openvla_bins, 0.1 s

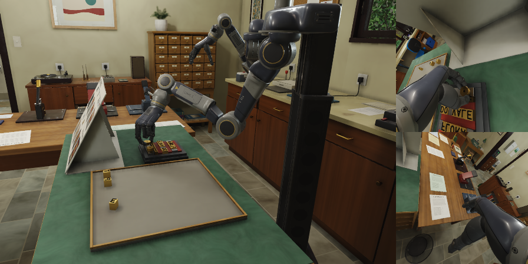R 18 -371 1519, -2 95 32, -96 -11 27, 96, tips 15 -12 123, 21 106 124, 4 106 125, -13 107 122, -28 104 102. L -203 33 1132, 2 93 36, 69 -28 67, 22, tips 15 -27 125, 24 -64 126, 6 -65 126, -10 -41 67, -21 -39 59. Base. Camera 446, 2 -95 -32

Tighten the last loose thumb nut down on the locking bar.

128 128 128 128 128 128 255 128 128 128 128 128 128 128 128 128 128 128 128 128 128 128 128 128 128 128 128 128 18 129 122 127 128 129 127 128 128 127 128 128 127 128 128 128 128 128 128
